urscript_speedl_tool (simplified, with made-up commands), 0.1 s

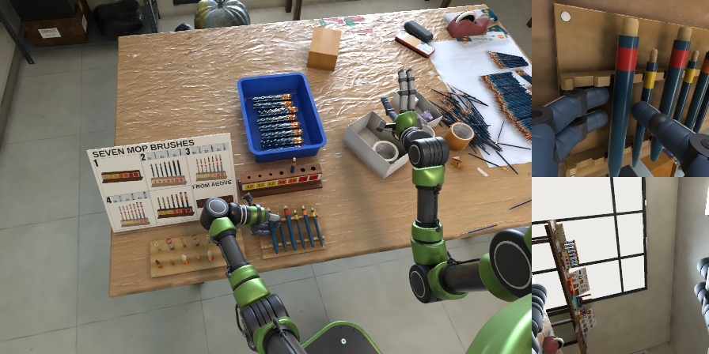R 393 752 763, -17 -26 95, 4 -97 -25, 126, tips 0 -75 146, 12 74 147, -12 74 147. L 52 1117 487, 49 87 9, 85 -50 16, 20, tips 0 19 146, 12 -18 147, -12 -18 147. Base. Camera 1912, 3 85 52, 100 -3 0

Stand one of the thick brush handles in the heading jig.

right: speedl(in_tool([0.000, 0.000, 0.000, 0.00, 0.00, 0.00]), a=5)
right: rq_move(0)
right: set_thumb([0.000, 0.000, 0.000])
right: set_index([0.000, 0.000, 0.000])
right: set_middle([0.000, 0.000, 0.000])
left: speedl(in_tool([0.000, 0.000, 0.000, 0.00, 0.00, 0.00]), a=5)
left: rq_move(218)
left: set_thumb([0.000, -0.025, 0.000])
left: set_index([0.000, 0.027, 0.000])
left: set_middle([0.000, 0.032, 0.000])
set_base([0.000, 0.000, 0.00])
